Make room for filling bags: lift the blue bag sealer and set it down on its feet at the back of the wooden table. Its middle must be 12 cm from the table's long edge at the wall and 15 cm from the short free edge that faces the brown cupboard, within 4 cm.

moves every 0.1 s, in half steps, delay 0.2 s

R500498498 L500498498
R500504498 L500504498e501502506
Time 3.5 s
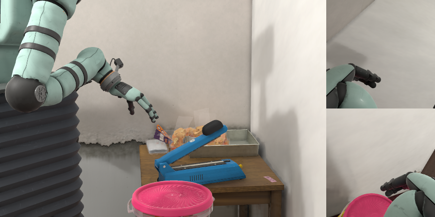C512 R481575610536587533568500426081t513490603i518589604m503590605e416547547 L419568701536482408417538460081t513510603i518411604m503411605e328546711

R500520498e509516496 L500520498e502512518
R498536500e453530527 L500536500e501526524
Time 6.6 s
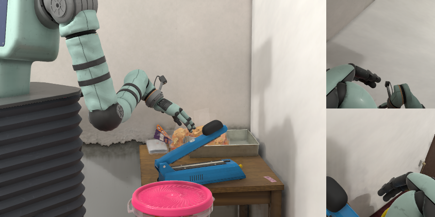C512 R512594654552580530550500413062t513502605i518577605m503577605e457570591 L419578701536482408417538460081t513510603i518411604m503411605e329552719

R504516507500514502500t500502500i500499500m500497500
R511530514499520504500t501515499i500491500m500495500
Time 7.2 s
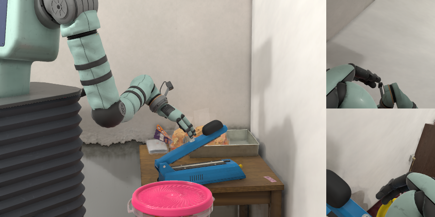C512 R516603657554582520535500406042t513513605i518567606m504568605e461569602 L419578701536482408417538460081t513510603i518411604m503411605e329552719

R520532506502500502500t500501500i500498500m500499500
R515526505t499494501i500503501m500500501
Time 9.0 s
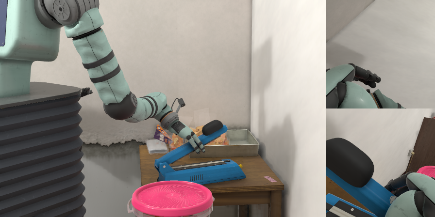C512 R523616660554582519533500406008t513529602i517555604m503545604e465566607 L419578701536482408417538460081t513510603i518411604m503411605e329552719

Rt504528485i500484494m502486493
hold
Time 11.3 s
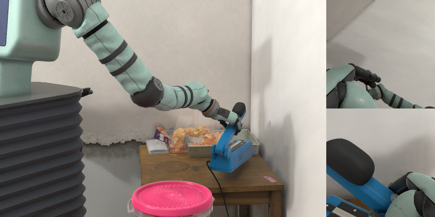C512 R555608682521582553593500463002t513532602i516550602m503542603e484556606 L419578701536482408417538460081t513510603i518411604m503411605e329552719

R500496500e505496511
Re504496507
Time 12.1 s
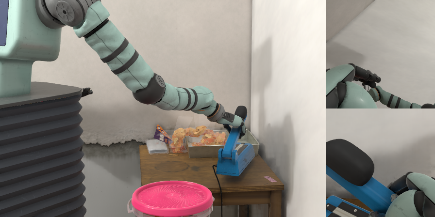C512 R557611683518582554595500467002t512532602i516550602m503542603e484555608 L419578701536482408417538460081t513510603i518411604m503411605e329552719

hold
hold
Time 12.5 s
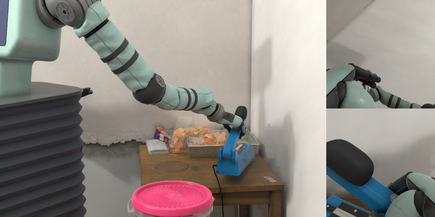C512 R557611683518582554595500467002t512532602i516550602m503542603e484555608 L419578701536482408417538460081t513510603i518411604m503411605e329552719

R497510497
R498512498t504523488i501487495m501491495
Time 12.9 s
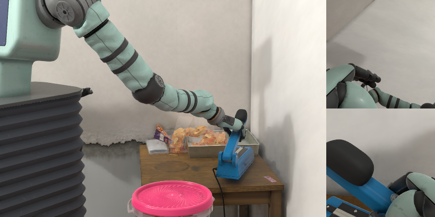C512 R557614683519582554595500467001t512532601i516550602m503542603e484555610 L419578701536483408417538460081t513510603i518411604m503411605e329552719

R498498498t500499500i499502500m498500500
Rt500499500i499501500m499501499
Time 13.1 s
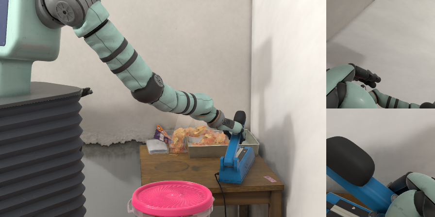C512 R557616683519582554595500467004t512531602i516551603m505544604e483555612 L419578701536482408417538460081t513510603i518411604m503411605e329552719

R495498497t500498500i500501500m500501499
Rt500494501i500506501m499506499
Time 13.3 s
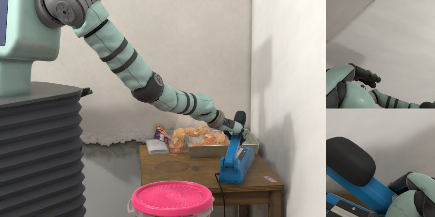C512 R557616684519582554595500468007t512530602i516553603m503545605e484555612 L419578701536482408417538460081t513510603i518411604m503411605e329552719

Rt500487502i501515502m500519500
Rt500482502i502525501m499527499
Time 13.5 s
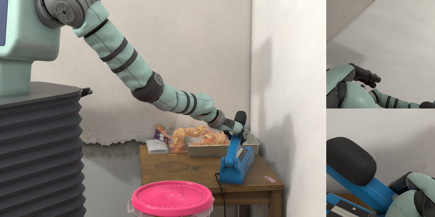C512 R557616684519582554595500468009t512529602i516555603m503547604e484555612 L419578701536482408417538460081t513510603i518411604m503411605e329552719

R497498497500500500500t500479502i502523501m501522501
Rt501479501i501519500m501519501
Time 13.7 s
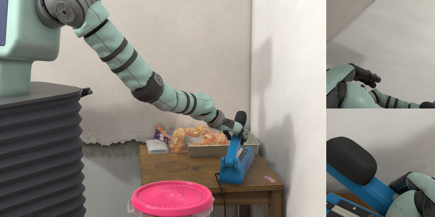C512 R557616684519582554595500468026t512522603i516564605m502558604e484555612 L419578701536482408417538460081t513510603i518411604m503411605e329552719

Rt501480500i500511499m501516501
Rt501484498i500506499m501515500
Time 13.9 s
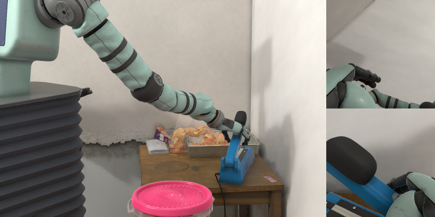C512 R557616683519582554595500468055t512509605i517580605m502573604e483555612 L419578701536482408417538460081t513510603i518411604m503411605e329552719

hold
R499488494m500504500
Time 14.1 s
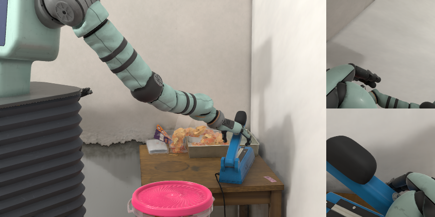C512 R557616683518582554595500468077t513496605i517588605m503583605e483555612 L419578701536482408417538460081t513510603i518411604m503411605e329552719

R498478490
R495466485
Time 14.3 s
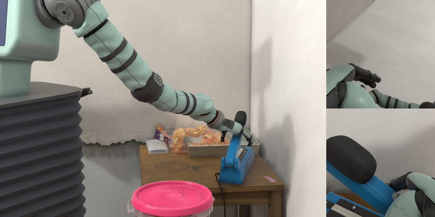C512 R557616683518582554595500468081t513491603i517588604m504589605e484555611 L419578701536482408417538460081t513510603i518411604m503411605e329552719

R491458479
R488448474
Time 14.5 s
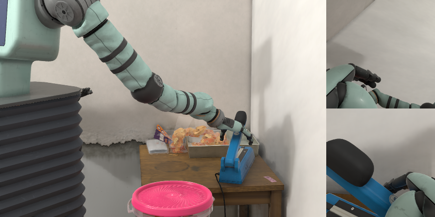C512 R557613682519582554595500468081t513490603i517589604m503590605e484556607 L419578701536482408417538460081t513510603i518411604m503411605e329552719

R483438469
R477432460498506500500
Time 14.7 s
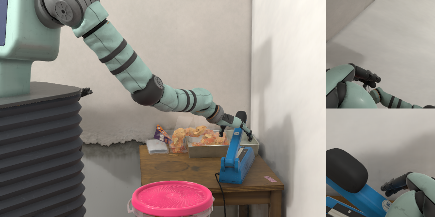C512 R556609680519582554595500468081t513490603i517589604m503589605e484557602 L419578701536482408417538460081t513510603i518411604m503411605e329552719

R471428453495514503500
R467436454495516503500
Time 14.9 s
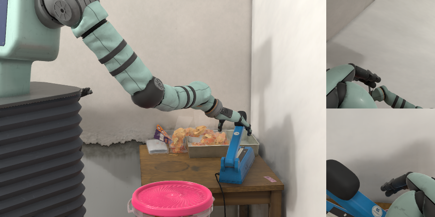C512 R554602676519582554594500467081t513490603i517589604m503589605e485557595 L419578701536482408417538460081t513510603i518411604m503411605e329552719

R466448456495516503500
R472464465496512501500
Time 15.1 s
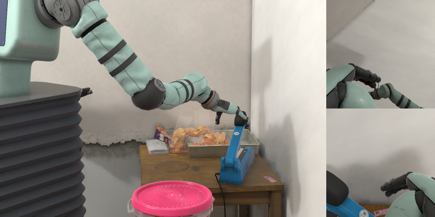C512 R550594671521583551592500461081t513490603i517589604m503589605e485556589 L419578701536482408417538460081t513510603i518411604m503411605e329552719

R478476476496506501500
R489486486
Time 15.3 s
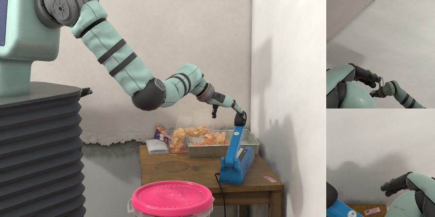C512 R547590666523584548590500456081t513490603i517589604m503589605e486556586 L419578701536482408417538460081t513510603i518411604m503411605e329552719

hold
hold
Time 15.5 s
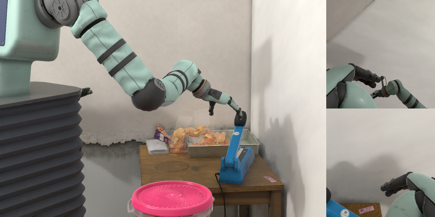C512 R545588664524585547589500455081t513490603i517589604m503589605e486555584 L419578701536482408417538460081t513510603i518411604m503411605e329552719

R498496498
R498496498
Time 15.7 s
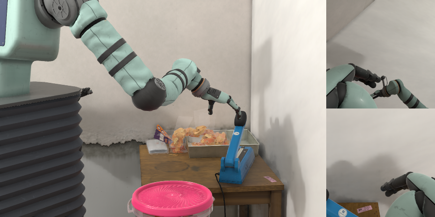C512 R545588664524585547589500455081t513490603i517589604m503589605e486555584 L419578701536482408417538460081t513510603i518411604m503411605e329552719

hold
hold
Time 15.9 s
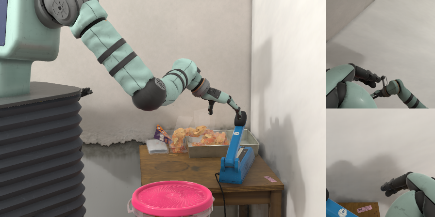C512 R545588663524585547589500455081t513490603i517589604m503589605e486555584 L419578701536482408417538460081t513510603i518411604m503411605e329552719

hold
hold
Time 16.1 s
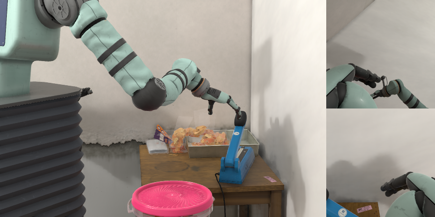C512 R545588663524585547589500455081t513490603i517589604m503589605e486555584 L419578701536482408417538460081t513510603i518411604m503411605e329552719

hold
hold
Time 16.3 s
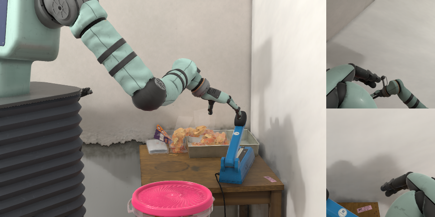C512 R545588664524585547589500455081t513490603i517589604m503589605e486555584 L419578701536482408417538460081t513510603i518411604m503411605e329552719

hold
hold
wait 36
done
